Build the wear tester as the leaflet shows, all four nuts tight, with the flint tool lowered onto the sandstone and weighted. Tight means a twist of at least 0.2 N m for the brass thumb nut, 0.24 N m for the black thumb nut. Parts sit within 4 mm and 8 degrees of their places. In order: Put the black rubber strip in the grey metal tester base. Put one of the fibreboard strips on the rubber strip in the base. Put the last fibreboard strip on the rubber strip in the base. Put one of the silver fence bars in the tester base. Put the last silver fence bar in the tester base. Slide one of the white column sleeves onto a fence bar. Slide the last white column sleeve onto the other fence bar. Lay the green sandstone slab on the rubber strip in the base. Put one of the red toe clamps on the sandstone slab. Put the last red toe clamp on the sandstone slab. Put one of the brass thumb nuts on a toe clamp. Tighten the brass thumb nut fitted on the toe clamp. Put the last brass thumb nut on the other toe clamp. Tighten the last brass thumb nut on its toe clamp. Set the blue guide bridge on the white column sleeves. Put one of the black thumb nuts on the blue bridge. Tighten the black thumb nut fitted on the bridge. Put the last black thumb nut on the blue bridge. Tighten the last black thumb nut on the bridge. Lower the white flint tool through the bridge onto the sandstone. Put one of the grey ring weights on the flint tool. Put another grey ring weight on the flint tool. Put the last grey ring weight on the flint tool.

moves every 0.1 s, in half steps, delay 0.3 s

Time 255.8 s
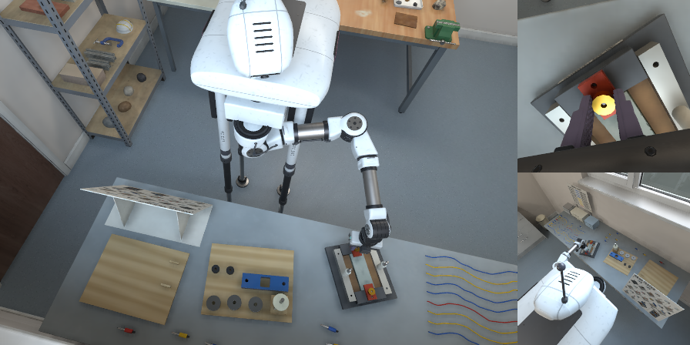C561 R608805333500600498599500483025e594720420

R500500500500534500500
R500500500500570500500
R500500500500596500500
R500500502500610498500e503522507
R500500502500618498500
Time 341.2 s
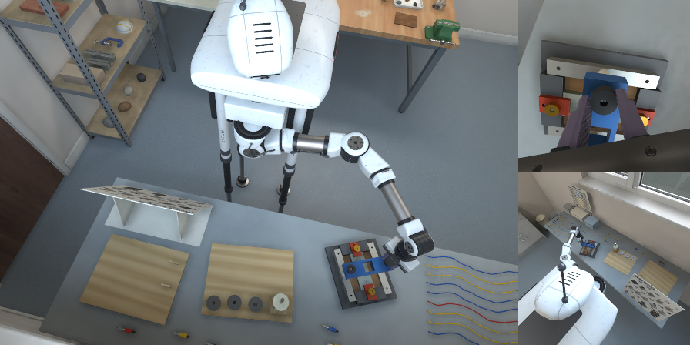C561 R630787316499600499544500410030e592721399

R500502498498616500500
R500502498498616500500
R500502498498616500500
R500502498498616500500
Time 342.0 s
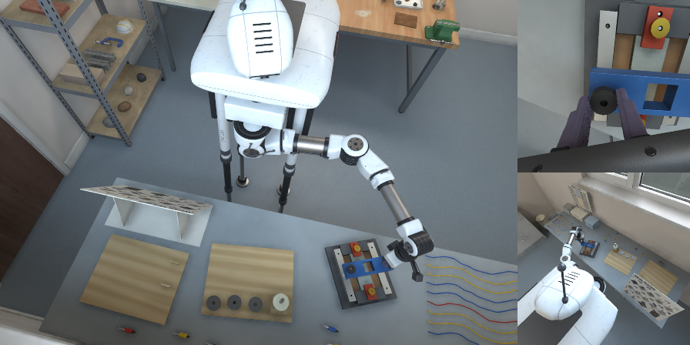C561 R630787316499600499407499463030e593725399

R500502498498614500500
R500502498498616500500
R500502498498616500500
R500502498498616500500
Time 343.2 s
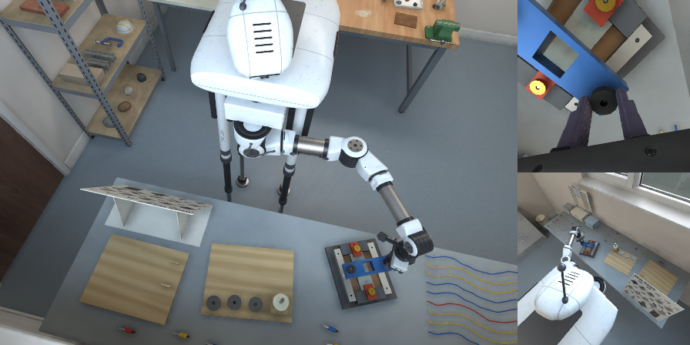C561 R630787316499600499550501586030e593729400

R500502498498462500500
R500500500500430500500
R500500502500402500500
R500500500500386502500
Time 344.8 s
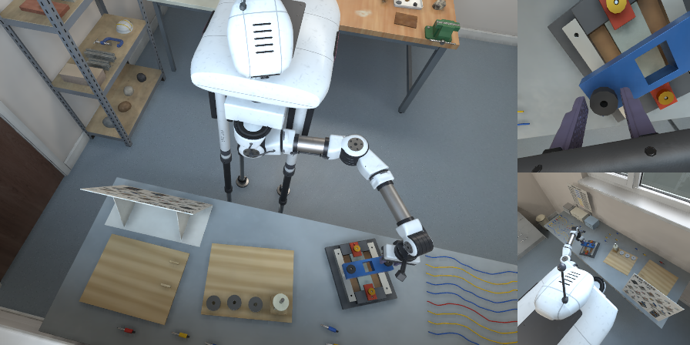C561 R630787316499600499400499505040e593726400

R500500500500376502500
R500500500500378500500
R500500500500378500500
R500500500500376500500
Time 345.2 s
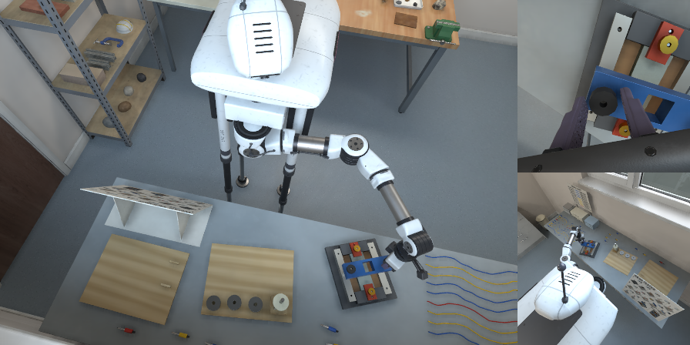C561 R630787316499600499433499426040e593725400

R500500500500376502500
R500500500500376502500
R500500500500376502500
R500498500500376500500
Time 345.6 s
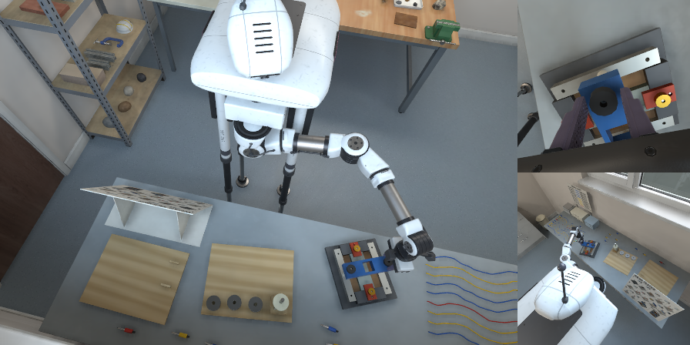C561 R630788316500600499515499401040e592722399

R500498500502376500500
R500500500500384502460
R500502500500416502500
R500500502500450500500
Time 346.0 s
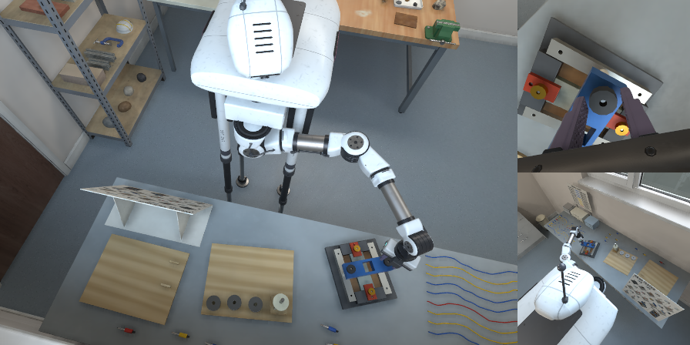C561 R630787316500600498586500449040e592720399

R500500500500478500500
hold
hold
R500500500
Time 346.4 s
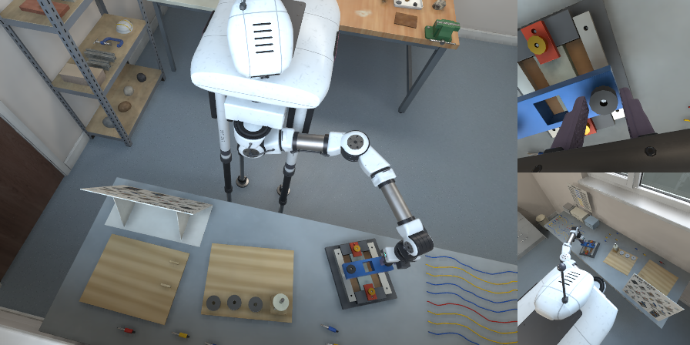C561 R629787316499600498600501509032e591717398

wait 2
R500500500500534500500
R500500500500570500500
R500500500500598498500
R500500500500610498500
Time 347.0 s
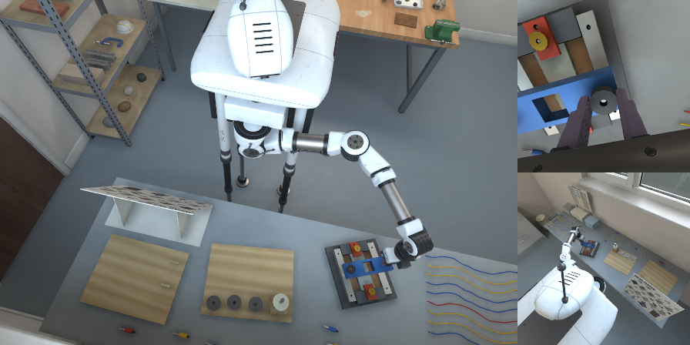C561 R630787316499600498599501510030e591717398

R500500500500618498500
R500500500500620498500
R502500500500620498500
R502500500498620498500
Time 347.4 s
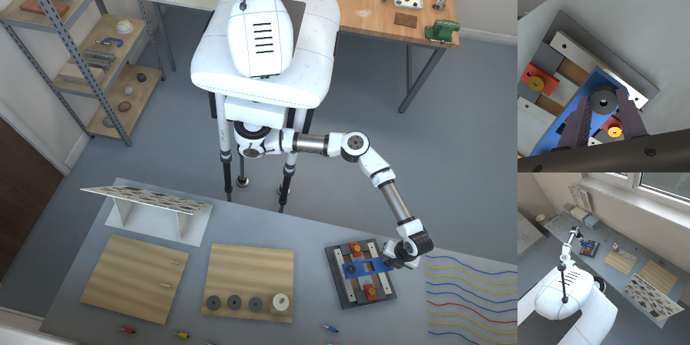C561 R629788316499600499582500443030e592719399

R502500500498620500500
R500500498498620500500
R500500498498620498500
R500500498498622498500
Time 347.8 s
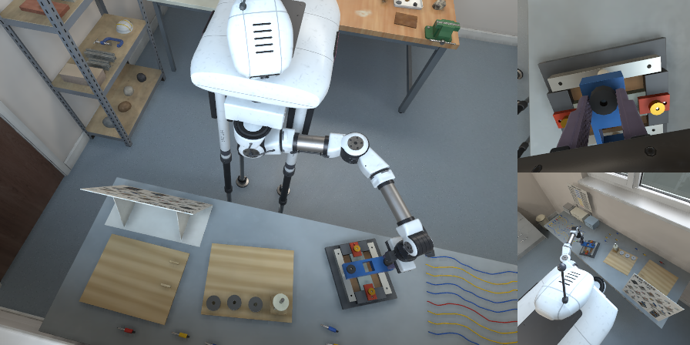C561 R629788316499600499510499400030e592722399

R500500498498622500500
R500500498498620500500
R500500498498620500500
R500500498498620500500
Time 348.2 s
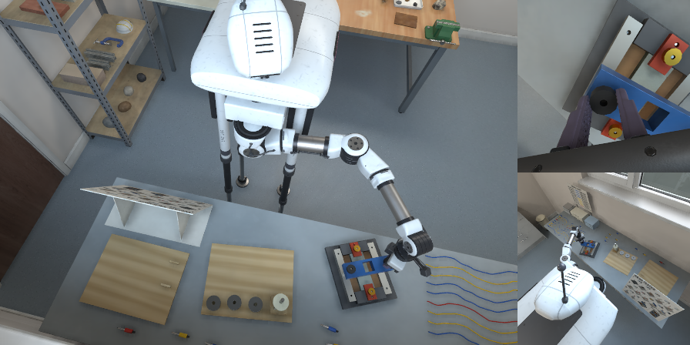C561 R629788316499600499431499428030e593724400

R500500498498620500500
R500500498498620500500
R500500498498620498500
R500500498498620498500
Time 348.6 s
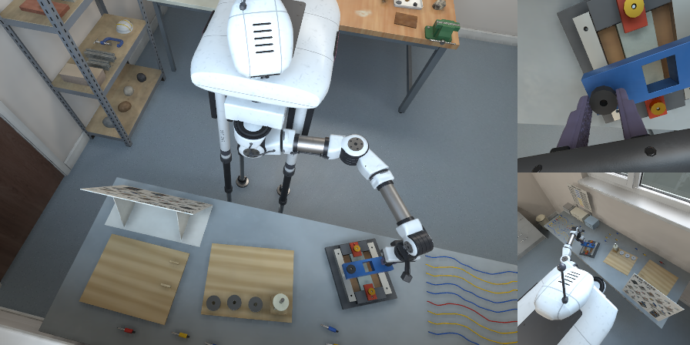C561 R630788316499600499400499505030e593726400

R498500498498622500500
R498500498498622500500
R498500498498620498500
R498500498498620500500
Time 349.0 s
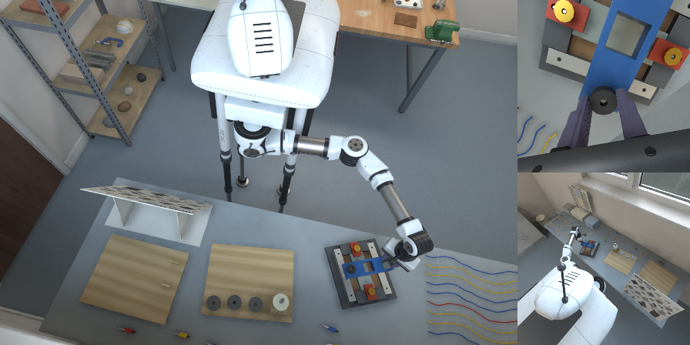C561 R630788316499600499439500579030e593727400

R498502498498620500500
R498502498498618500500
R498502500498606500500
R498502500498588500514
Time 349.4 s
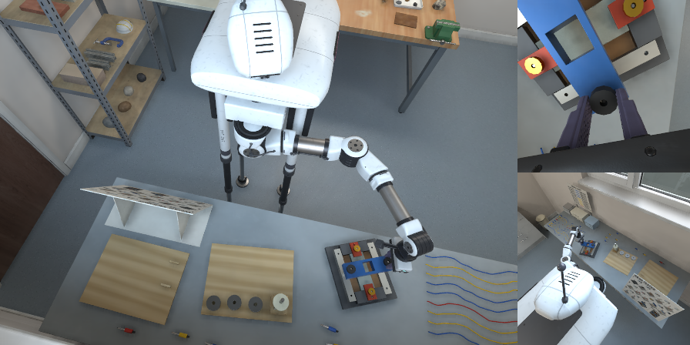C561 R630788316499600499520501598030e593728400

R498502500500548500510
R498500500500504500500
R500500500500462500500
R502500500500430502500
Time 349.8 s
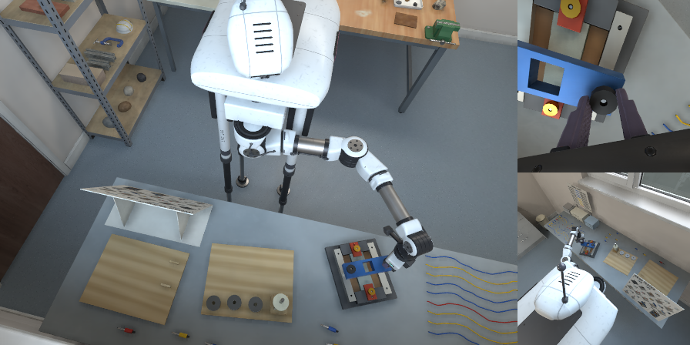C561 R630788316500600499578501562031e593729400

R502500500500402502500
R500500500500386500500
R500500500500378500500
R500500500500376500500
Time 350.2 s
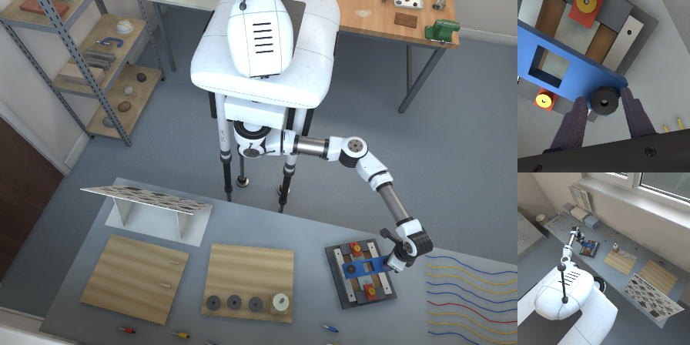C561 R630788316499600499554501584040e593729400

R500500500500376500500
R500500500500378500500
R500500500500376502500e500502502
R500500500500376502500
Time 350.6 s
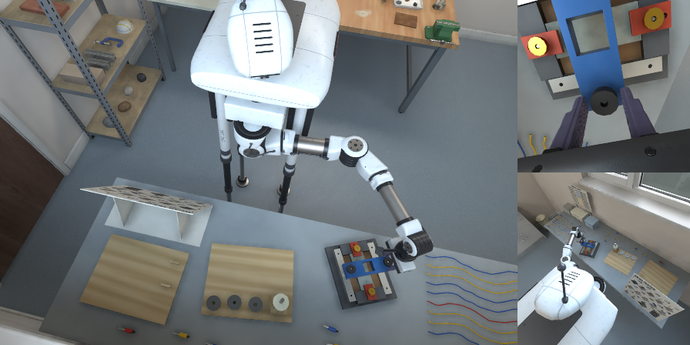C561 R630788316500600499470501596040e593728400

R500500500500376502500
R500498500500376500500
R500500500500376500500
R500500500500378500500
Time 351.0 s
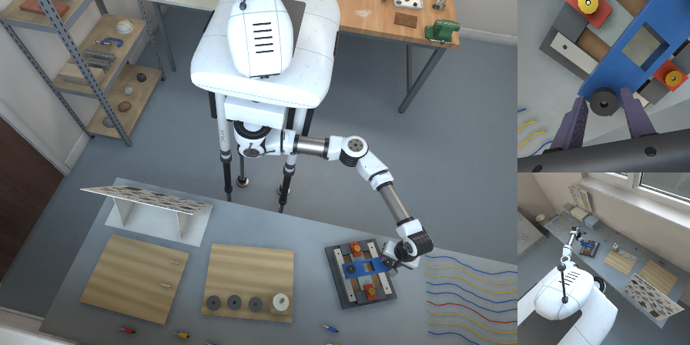C561 R630788316499600499407499538040e593728400

R500500500500378500500
R500500500500376500500
R500500500500376502500
R500500500500376502500
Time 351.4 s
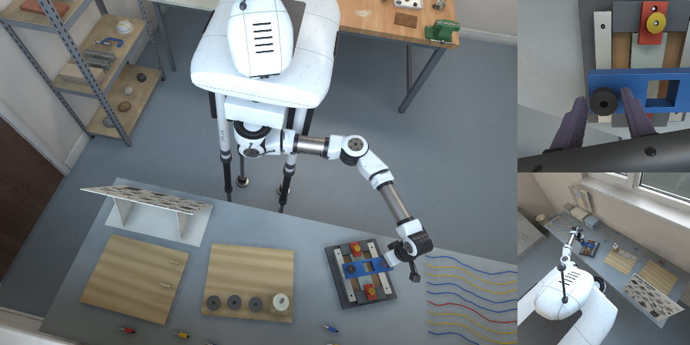C561 R630788316499600499412499453040e593726400

R500500500500376500500
R500500500500376500500
R500500500500378500500
R500500500500378502500
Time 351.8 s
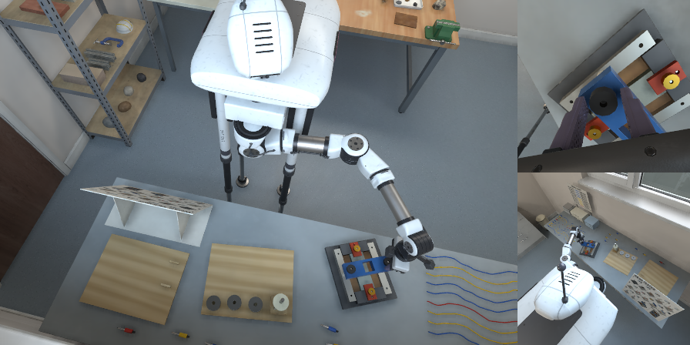C561 R630788316499600498481498402040e593724400

R500500500500376502500
R500500500500376502500
R500498500502376500500
R500500500502382500460
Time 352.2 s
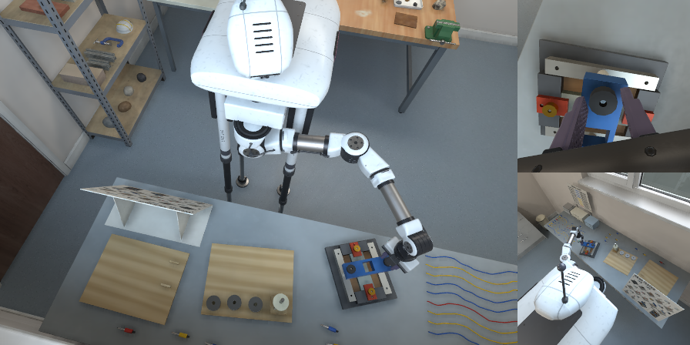C561 R630788316499600498564499423040e592721399

R500500500500414500500
R500500502500452500500
R500498502500480502500
R500500500
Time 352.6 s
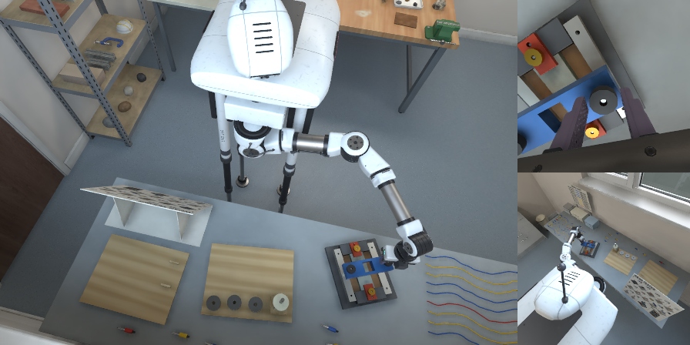C561 R630788316500600499600500497040e591719398

hold
R500500500500500500500
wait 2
R500500500500534500500
R500500500500570500500
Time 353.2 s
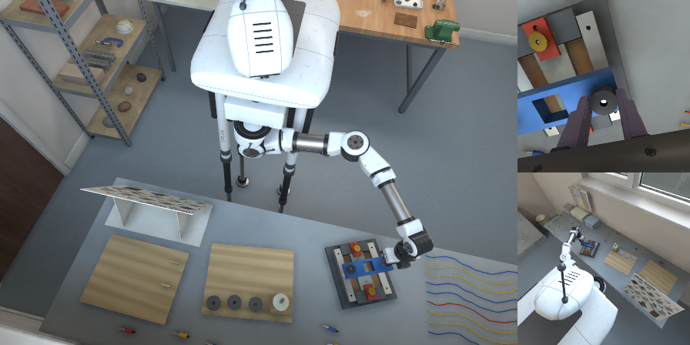C561 R630788316499600499599501511030e591718398

R500500500500596500500
R500500500500610500500
R500500500500618498500
R500500500498620498500
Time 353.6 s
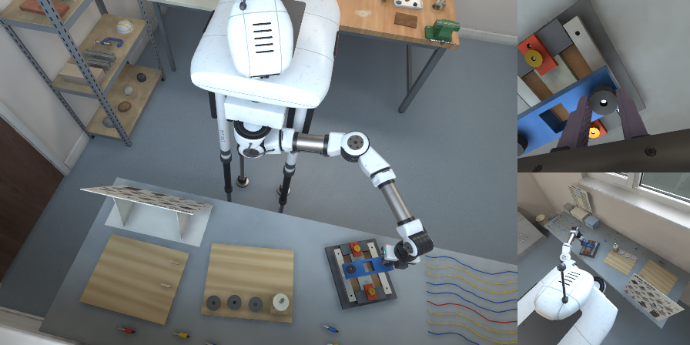C561 R629788316499600499598501479030e591719398

R500500500498620500500
R500500500498620500500
R500502498498620500500
R500502498498620498500
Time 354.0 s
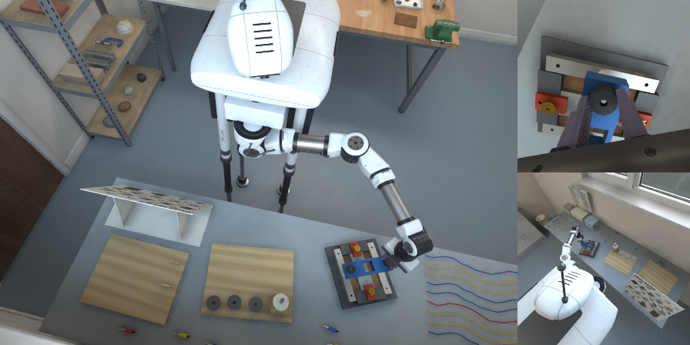C561 R629788316499600499550499413030e592721399

R500502498498622498500
R500502498498622500500
R500502498500620500500
R500502498500620500500
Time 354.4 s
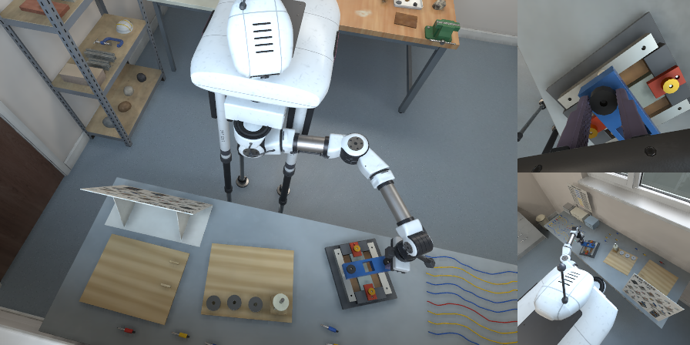C561 R629788316500600499467499405030e592723399

R500502498498620500500
R500502498498620500500
R500502498500620500500
R500502498500620498500
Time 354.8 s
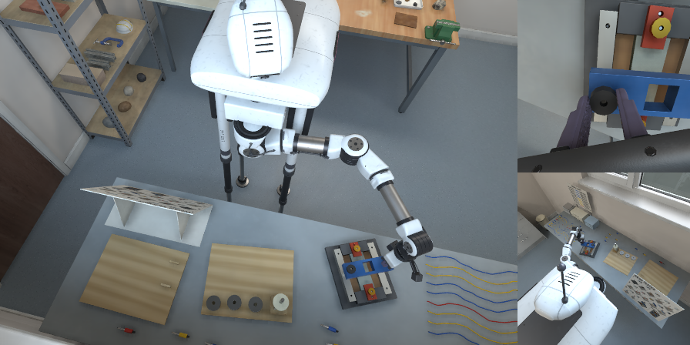C561 R630788316499600499407499463030e593725400

R500502498500620498500
R500502498498620500500
R500502498498620500500
R500502498498620500500
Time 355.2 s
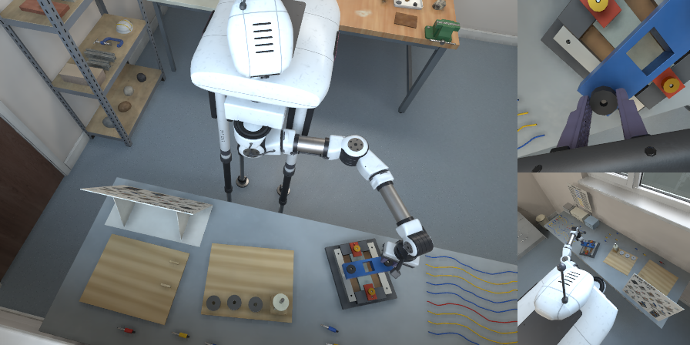C561 R630788316499600499411500546030e593727400

R500502498498622498500
R500502498498622498500
R500502498498620500500
R498502498498618500500
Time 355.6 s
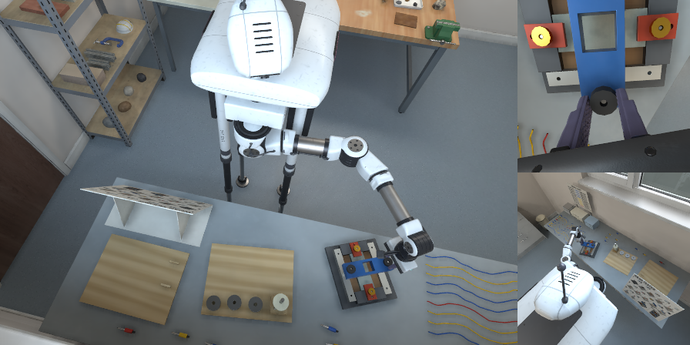C561 R630788316499600499477501597030e593728400

R498502498498606500500
R500502498498586500515
R500502498500546500510
R500502500500504500500
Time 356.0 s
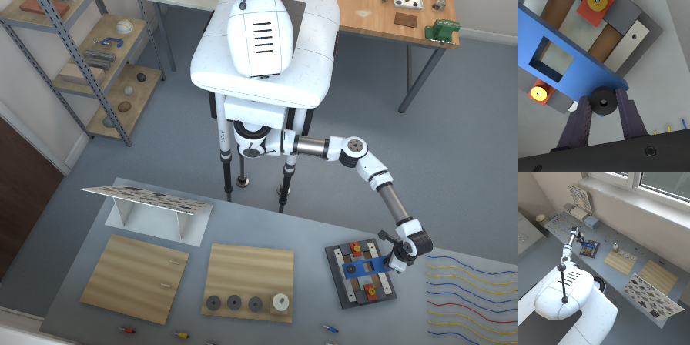C561 R630788316500600499558501581030e593729400

R500502500500462500500
R500502500500430500500
R500500500500402500500
R500498500498386502500
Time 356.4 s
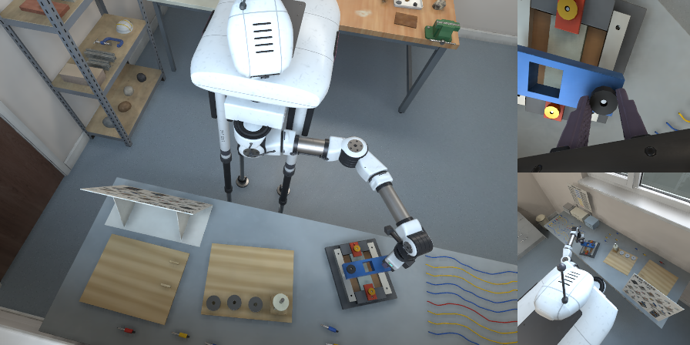C561 R630788316499600499576501565034e593730400

R500498500498378502500
R500500500500376502500
R500500500502376500500e498500498
R500500500502376500500
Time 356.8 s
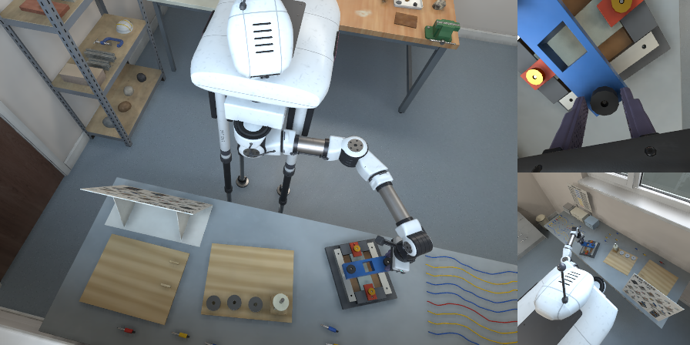C561 R630788316499600498514502599040e593729400

R500500500500378500500
R500500500500378500500
R500500500500376502500
R500500500500376502500
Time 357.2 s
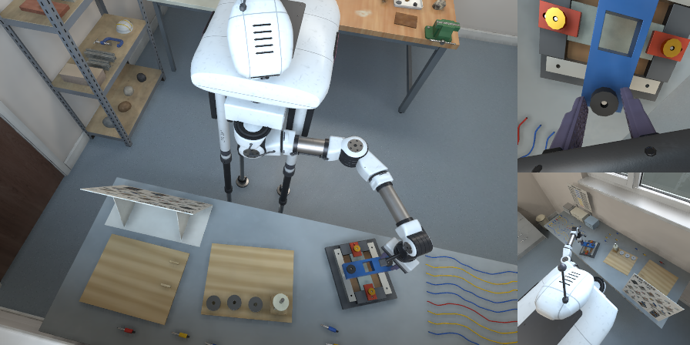C561 R630788316499600499432500574040e593728400

R500500500500376500500
R500500500500376500500
R500500500500376500500
R500500500500376500500
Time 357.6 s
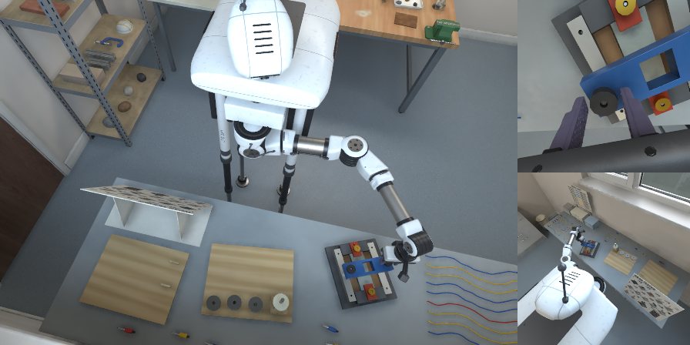C561 R630788316499600499400499495040e593727400

R500500500500376500500
R500500500500378502500
R500500500500378502500
R500500500500376500500
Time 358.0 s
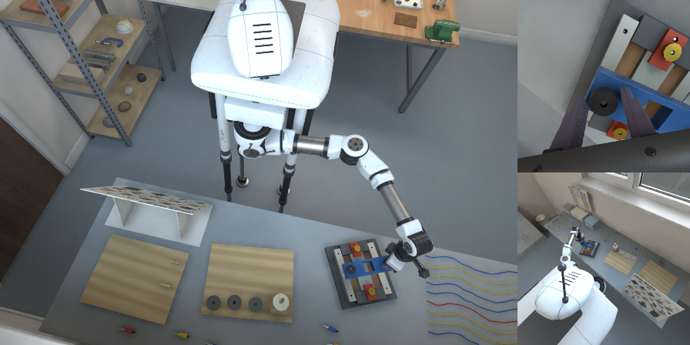C561 R630788316500600499441499419040e593725399

R500498500500376500500
R500498500500376500500
R500500500500376502500
R500500500500376502500
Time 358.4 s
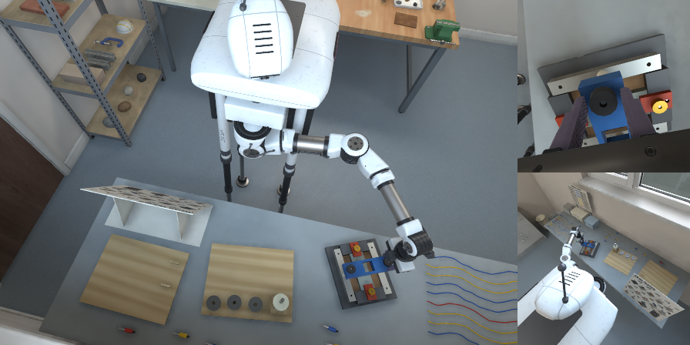C561 R629788316499600498525499403040e592723399

R502500500502376500500e499496496
R500500500500384500460
R500502500500416500500
R500500502500450502500
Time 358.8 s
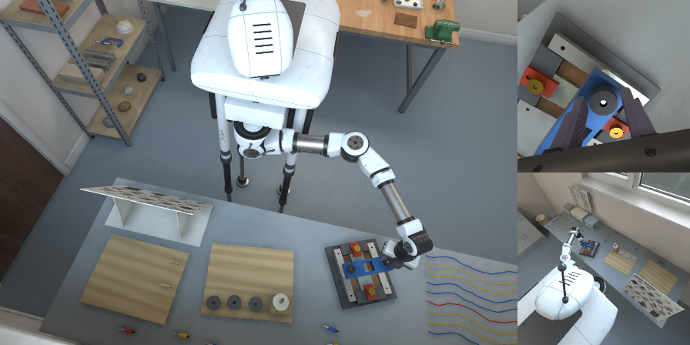C561 R630788316499600498591500459040e592720399

R500500500500478502500
hold
hold
R500500500
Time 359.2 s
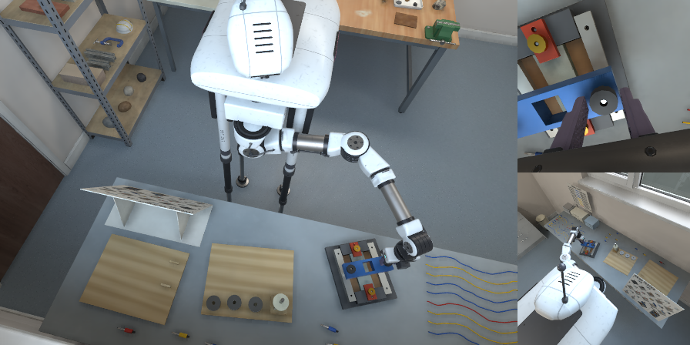C561 R629788316499600498599501510033e592719399

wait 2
R500500500500534500500
R500500500500570498500
R500500500500598498500
R500500500500610498500
R500500500500618498500
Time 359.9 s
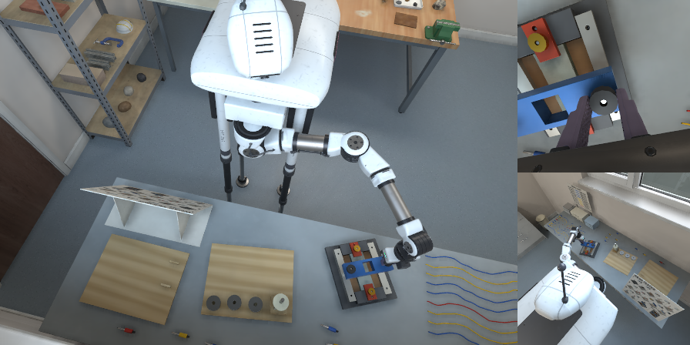C561 R630788316499600498600501503031e592719399

R500500500498620498500
R500502500498620498500
R500502500498620498500
R500502498498622500500
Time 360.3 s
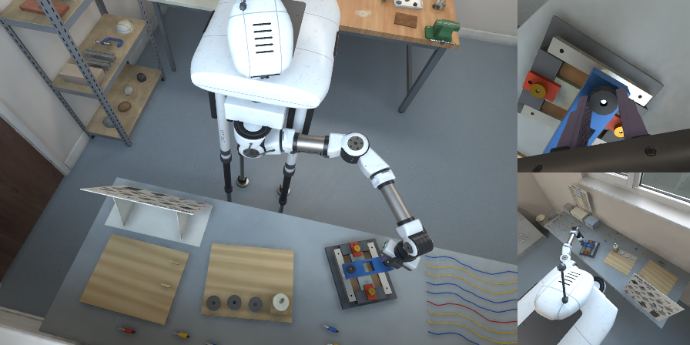C561 R629788316499600499575500434031e592721399

R500502498498622500500
R500502498498620500500
R500502498498620500500
R500502498498620500500
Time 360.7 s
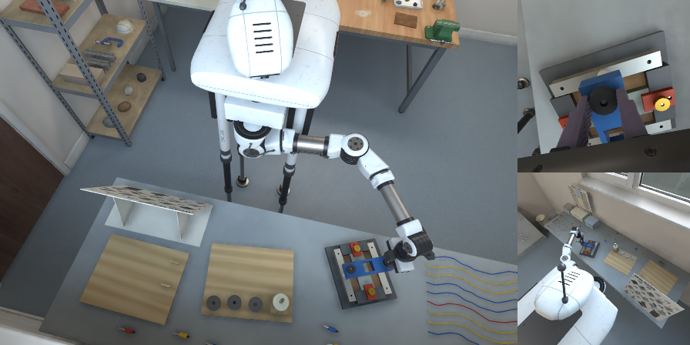C561 R629788316499600499499499400031e592724399

R500502498498620500500
R500502498498620500500
R500502498498622500500
R500502498498622500500
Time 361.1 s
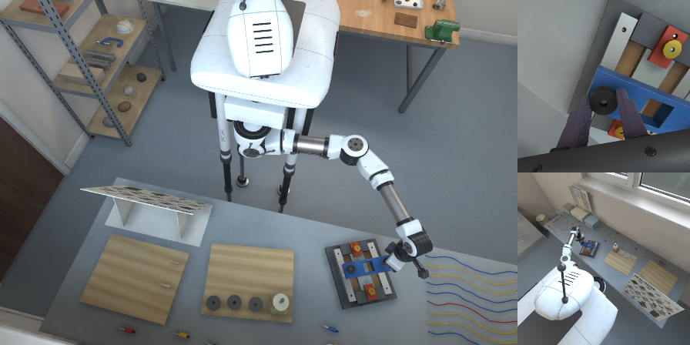C561 R629788316499600499423499436031e593725399

R500502498498620500500
R500502498498620500500
R500502498498620500500
R500502498498620500500
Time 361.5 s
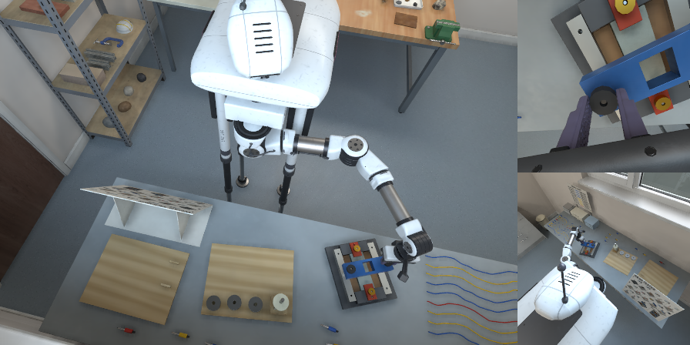C561 R630788316499600499401500517031e593727400

R498502498498620498500
R498502498498622498500
R498502498498622500500
R498502498498620500500
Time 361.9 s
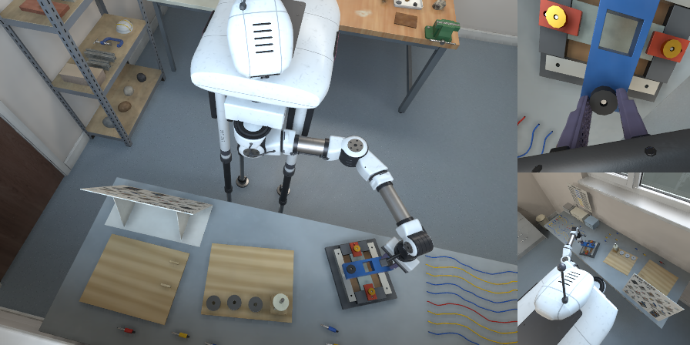C561 R630788316499600499448500585031e593728400

R498502498498618500500
R498502498500606500500
R498502500500586500515
R500502500500546500510
